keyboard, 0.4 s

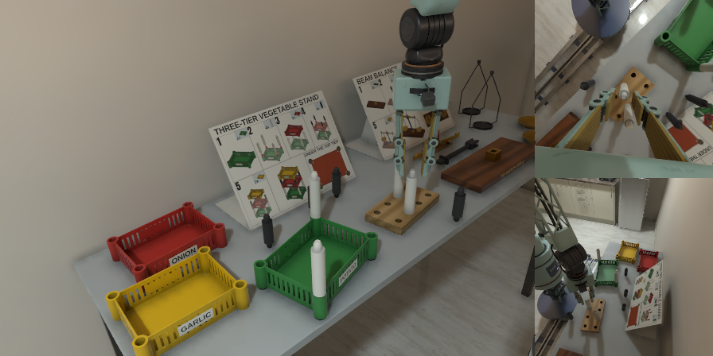R 327 519 949, 0 100 0, -98 0 22, 42. Base. Camera 683, -4 48 88, 100 9 0

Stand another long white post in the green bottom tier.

> f2 x40
